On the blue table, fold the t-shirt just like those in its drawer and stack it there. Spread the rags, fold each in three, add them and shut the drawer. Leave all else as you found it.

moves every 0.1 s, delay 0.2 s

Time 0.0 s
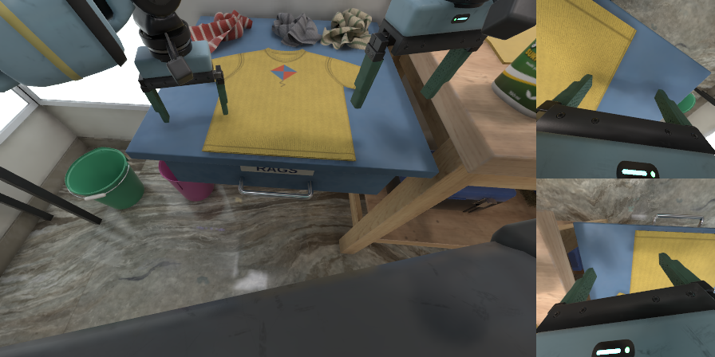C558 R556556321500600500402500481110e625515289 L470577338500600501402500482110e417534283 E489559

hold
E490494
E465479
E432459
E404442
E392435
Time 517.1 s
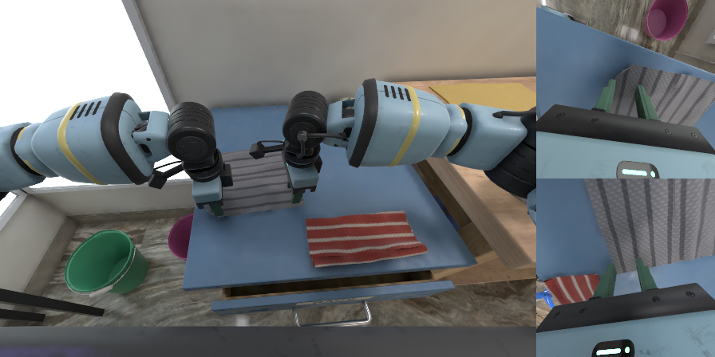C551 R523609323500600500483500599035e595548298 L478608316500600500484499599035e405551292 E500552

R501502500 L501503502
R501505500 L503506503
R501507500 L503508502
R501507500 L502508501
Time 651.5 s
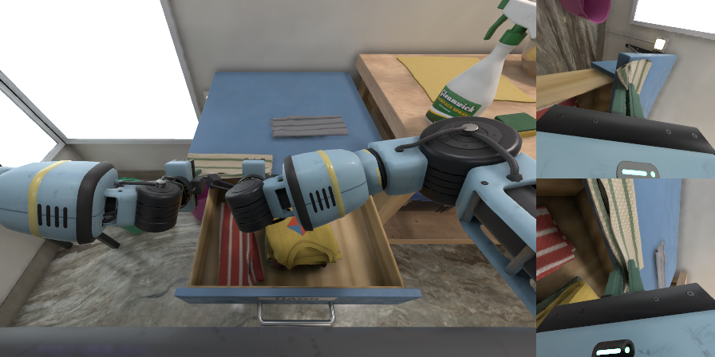C551 R500611343500558582500418558011e573555301 L459611344500557582501418557003e391548283 E500552

R500500500
hold
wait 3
R500498501498500500500 L499497500498500500500
R500494502495500500500 L499493499496500500500
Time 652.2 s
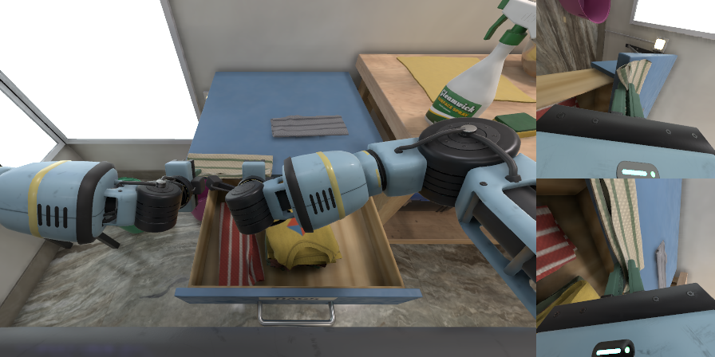C551 R500611342500558582500418558010e573555301 L459611344500557582501418557003e391548283 E500552

R501490503493500500500 L499488499493500500500
R501488503492500500500 L500486499491500499500
R501487503490500500500 L500484501490500500500
R501486504489500500500 L499484502489499500500
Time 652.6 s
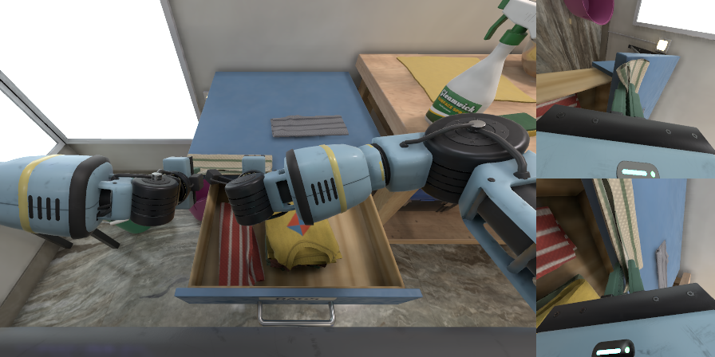C551 R500609343500562578500422562010e574553301 L459609344500562578501422562003e390545282 E500552

R501485504489500500500 L500484503489500500500
R500485503488500500500 L500485503488500500500e503479501
R500486502487500500500 L499485503487500500500
R500485503487500500500 L500485503487500500500
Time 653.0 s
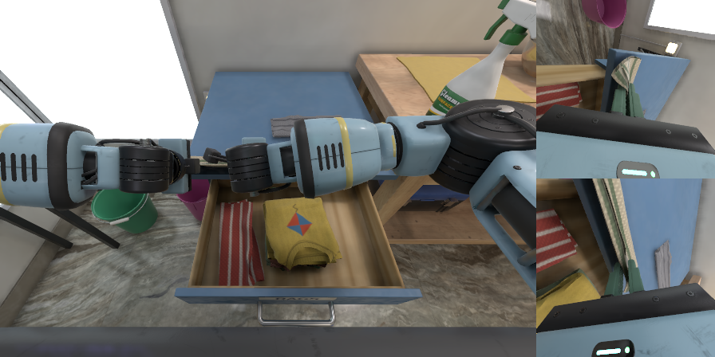C551 R500602345500575566500434575010e576547302 L458601344500575566500434575003e390535282 E500552

R500486502486500500500 L500486502486500500500
R500486501486500500500 L500486502486499500500
R500489501488500500500 L500489501488500500500
R500493501492500500500 L500493501491500500500
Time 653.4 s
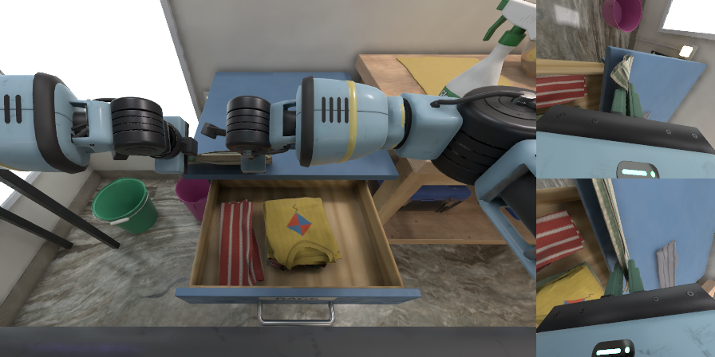C551 R500597346500586552500448586010e575544302 L458596345500585552500448585003e392530283 E500552

R500497500496500500500
L500499500
hold
hold
